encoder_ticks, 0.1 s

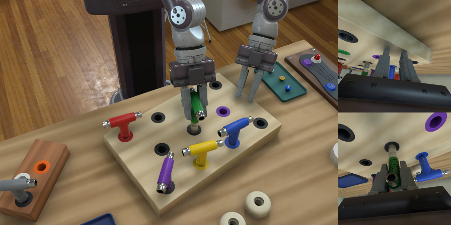R joints -18 44 11 73 -28 28 47, 644 -46 110, 50 -6 -86, 12 99 0, 26. L joints 3 26 43 72 70 28 -107, 593 119 63, 46 -42 -78, 68 74 0, 24. Torso joints 697. Camera 1090 -256 690, -61 20 -76, 32 95 -1
1839,2545,2168,2878,1733,2363,2584,26,2082,2348,2534,2863,2849,2365,833,24,697

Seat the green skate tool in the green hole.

1825,2479,2174,2928,1736,2376,2592,0,2081,2352,2536,2861,2850,2362,832,24,697
